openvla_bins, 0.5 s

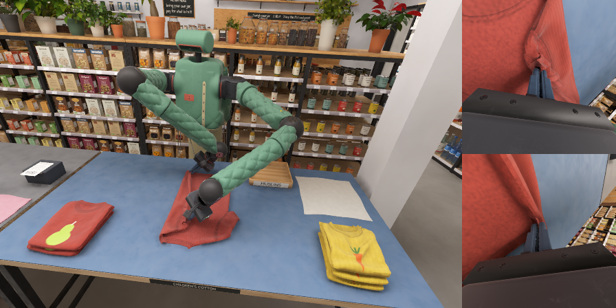R -214 94 1207, -74 55 39, -67 -68 -30, 4. L -170 259 906, -47 61 63, -56 -76 32, 2. Base. Camera 711, 5 -87 -49

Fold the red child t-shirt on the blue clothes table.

128 128 128 128 128 128 14 108 96 112 126 113 93 0 128 128 128
